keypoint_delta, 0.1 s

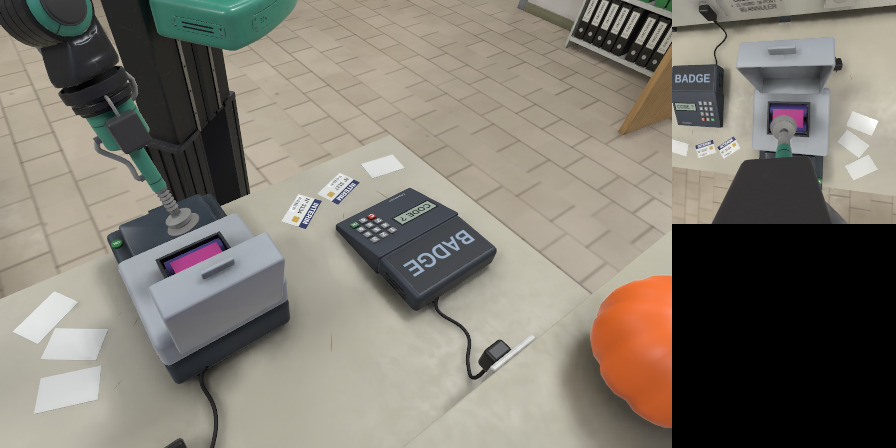R -188 434 388, 30 94 -16, -74 13 -66, 40. Camera 659, 2 74 67, 100 -3 0

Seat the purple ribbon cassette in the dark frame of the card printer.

R497475520500500487500495487
